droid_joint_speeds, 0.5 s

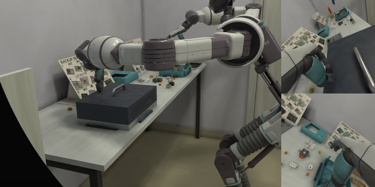R joints 61 105 -23 127 82 -56 38, 581 -464 1014, 0 0 -100, 100 0 0, 119, tips 21 -28 143, 30 144 145, 6 145 145. L joints 127 65 -96 90 124 -61 -55, 762 350 917, 2 -6 -100, -34 94 -6, 10, tips 27 -36 152, 26 -78 154, 9 -56 78. Torso joints 338. Base. Camera -32 1628 1325, 38 -88 -29, -92 -39 -4

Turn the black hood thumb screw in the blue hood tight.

[0.00, 0.00, 0.00, 0.00, 0.00, 0.00, 0.00, 0.00, 0.000, 0.000, 0.000, 0.000, 0.000, 0.000, 0.000, 0.000, 0.000, 0.00, 0.00, 0.00, 0.00, 0.00, 0.00, 0.00, 0.81, -0.008, 0.019, 0.003, -0.006, -0.019, 0.003, 0.000, 0.001, 0.021, 0.000, 0.000, 0.000, 0.000]
